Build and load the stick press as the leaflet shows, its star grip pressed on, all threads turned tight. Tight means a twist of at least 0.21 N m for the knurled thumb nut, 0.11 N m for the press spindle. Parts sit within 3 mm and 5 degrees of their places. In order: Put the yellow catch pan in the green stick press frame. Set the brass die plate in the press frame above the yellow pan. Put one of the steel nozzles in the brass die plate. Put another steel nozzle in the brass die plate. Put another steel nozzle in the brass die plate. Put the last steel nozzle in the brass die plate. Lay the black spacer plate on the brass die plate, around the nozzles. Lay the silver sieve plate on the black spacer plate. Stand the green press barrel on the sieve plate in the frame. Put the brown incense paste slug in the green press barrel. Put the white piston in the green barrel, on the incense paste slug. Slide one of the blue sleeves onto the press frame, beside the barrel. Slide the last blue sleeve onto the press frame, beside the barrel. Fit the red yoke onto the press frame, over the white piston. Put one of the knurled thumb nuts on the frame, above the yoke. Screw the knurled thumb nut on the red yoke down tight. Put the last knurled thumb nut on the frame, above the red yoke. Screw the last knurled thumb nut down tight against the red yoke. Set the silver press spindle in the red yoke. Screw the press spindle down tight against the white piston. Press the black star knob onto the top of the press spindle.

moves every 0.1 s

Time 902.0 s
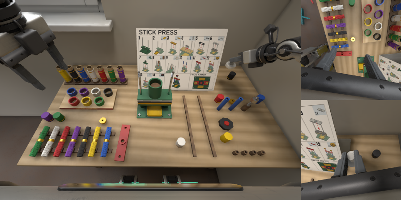C555 R600592374482570569597500526017e624531269 L437559310500600500534500594070e381527271 E500555

hold
hold
hold
R496490500
R489481500
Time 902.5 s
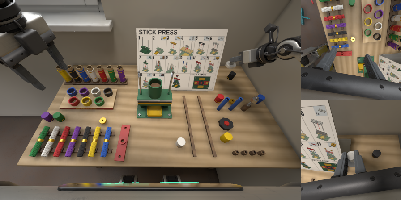C555 R599591374482571569597500526017e624530269 L437559310500600500534500594070e381527271 E500555

R475478501
R462481502
R452486501
R447491499e490495518
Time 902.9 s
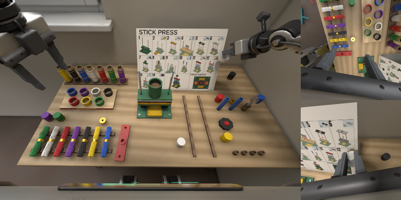C555 R584582374482570569597500526017e622528272 L437559310500600500534500594070e381527271 E500555

R446495496e488495520
R446496494
R446496490
R447496487
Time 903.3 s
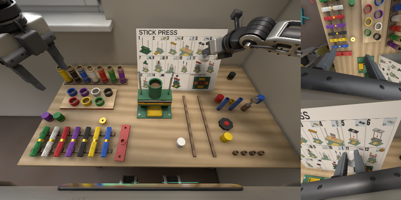C555 R559580371482571569597500526017e617527281 L437559310500600500534500594070e381528271 E500555

R448495483e484499520
R450494479e482497520
R452493475e483498518
R454492472e479498519
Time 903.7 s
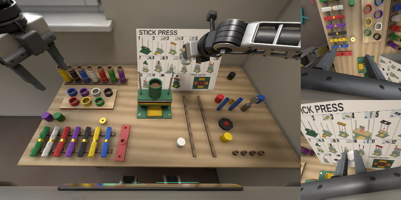C555 R537578362482570569597500526017e609527289 L437560310500600500534500594070e381528271 E500555

R456491469
R457491467
R460493465
R462495463499500500500
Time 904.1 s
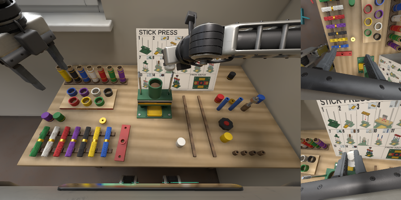C555 R518574347482570569597500526017e599526297 L437559310500600500534500594070e381527271 E500555

R467499466e471498517
R474505472
R484511482
R493514491
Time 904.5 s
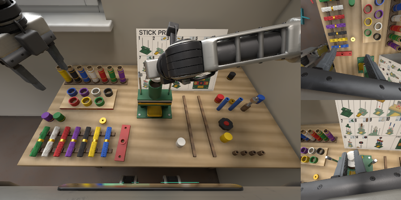C555 R507576335482571568597500525017e588528303 L437560310500600500534500594070e381528271 E500555

R498510497
hold
hold
hold
R500500500501500500500
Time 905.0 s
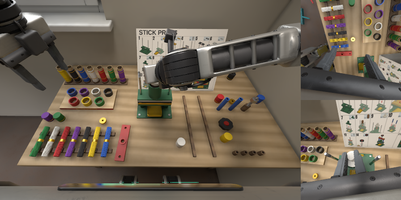C555 R506578334482571568597500526017e587529304 L437559310500600500534500594070e381528271 E500555

R499502500
R499504500501500499500
R499505501
R500505500501500500500
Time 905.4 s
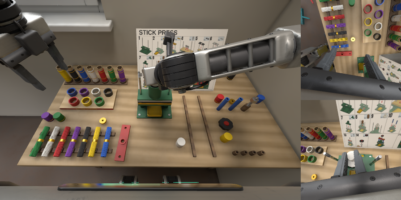C555 R506580334483570569597499525017e586530304 L437559310500600500534500594070e381528271 E500555

R500505500
R500505500
R500506500
R500507500
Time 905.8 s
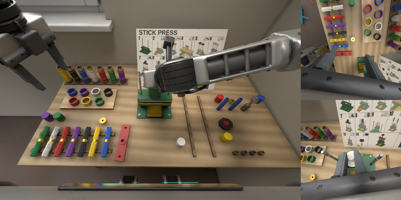C555 R506582334482569570597499525017e586532304 L437559310500600500534500594070e381528271 E500555

R500505500
R500505500
R500505500
R500505500
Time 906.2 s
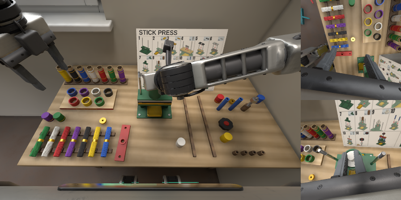C555 R506585334482569570597499525017e586534304 L437559310500600500534500594070e381528271 E500555

R500505500
R500504500
hold
hold
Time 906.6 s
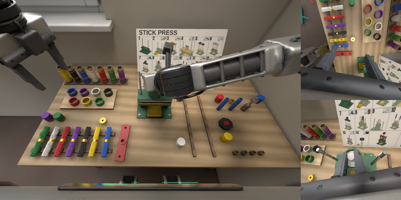C555 R506586334482569570597499525017e586535304 L437559310500600500534500594070e381528271 E500555

R500500500500500500500
hold
hold
hold
R500500500500500500514
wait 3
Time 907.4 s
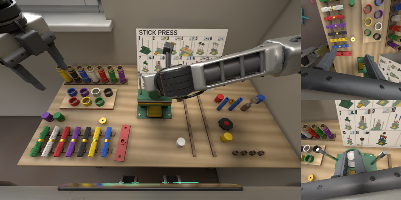C555 R506586334482569570597499525017e586535304 L437559310500600500534500594070e381528271 E500555

hold
hold
R500497500
R501488500
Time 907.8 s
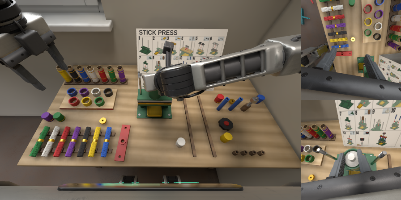C555 R506585334482569570597499525031e586534304 L437559310500600500534500594070e381528271 E500555

R505477500498499499500
R512466500496497499500
R522463499494494498500
R535469498492492497500e542473474
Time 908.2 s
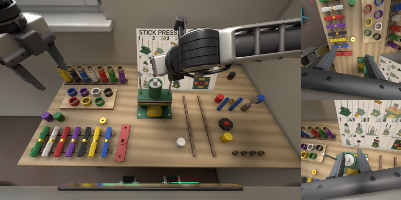C555 R513570334480574564595499532031e594526300 L437560310500600500534500594070e381528271 E500555

R544477498491490497500
R548486497490489497500
R551496497489488495500
R553503497488488494500
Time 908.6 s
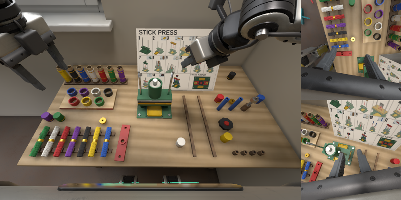C555 R535565333475585547588499547031e614520283 L436559310500600500534500594070e381528271 E500555

R553508497488487493500
R552513497488486492500
R551517497489486492503e513503477
R551521497489486491500e509503483
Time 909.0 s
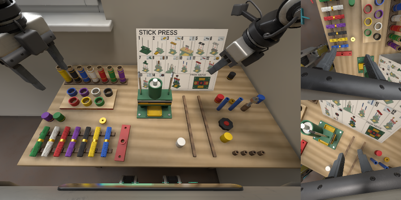C555 R559572332478594527577500564034e624523269 L437559310500600500534500594070e381528271 E500555

R549525498490486490500e505505490
R547530498490487490500e503505494
R544534497491487490500
R539538497492488490500
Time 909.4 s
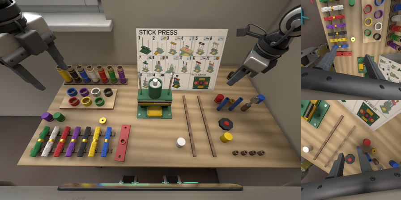C555 R579585331488599509562500578034e625525266 L436559310500600500534500594070e381528271 E500555

R532541498493489490500
R523541499495490492500
R514536500497493494500
R506527500498496496500
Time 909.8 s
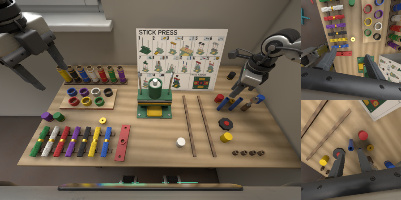C555 R588602330498600501552500586034e624529269 L436559310500600500534500594070e381527271 E500555

R502517500499498497500
R500508500
hold
hold
hold
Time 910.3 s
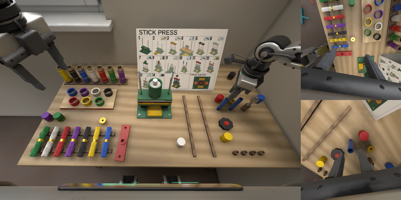C555 R588605330500600500551500586034e623530271 L437559310500600500534500594070e381527271 E500555

R500507500
R500515499
R500522499
R499524500
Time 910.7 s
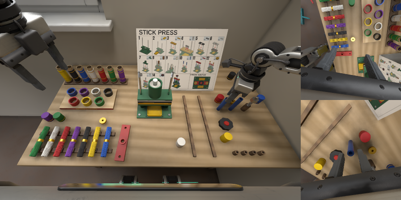C555 R588611330500600500551500586034e622532271 L437559310500600500534500594070e381528271 E500555

R499521500
R500515500
R501508500
R500503500
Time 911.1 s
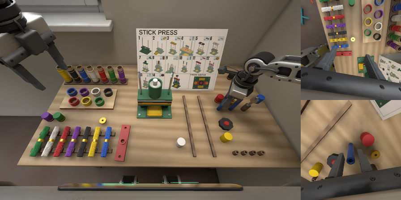C555 R588618330500600500551500586034e621535273 L437559310500600500534500594070e381528271 E500555

hold
hold
R500500500500499500478
hold
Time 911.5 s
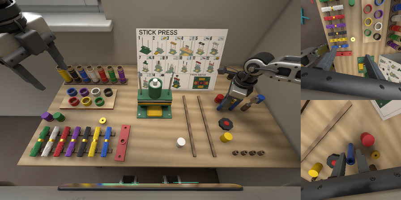C555 R588618330500600500550500587018e621535273 L437559310500600500534500594070e381528271 E500555

hold
hold
hold
R500500500500500500493
R500500500500500500504
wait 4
R500489500e501494499
R499477500e504489495
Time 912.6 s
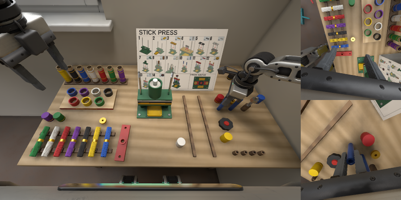C555 R588617330500600500550500587018e622534273 L437560310500600500534500594070e381528270 E500555

R496464500e504487495
R491455500e503487496
R483451501e500486502
R476454501e496487507
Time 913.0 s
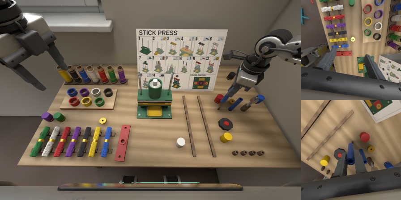C555 R583599330500600500550500587018e623528271 L437560310500600500534500594070e381528271 E500555

R469457501e492486513
R464460501
R462463501
R460465502
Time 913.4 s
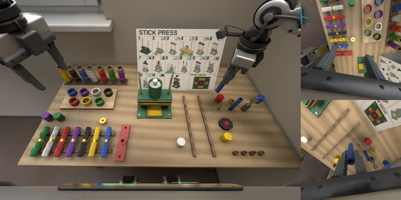C555 R568580330500600500550500587018e618522278 L437560310500600500534500594070e381528271 E500555

R458467502
R457469502
R456471502e473482524
R455472502
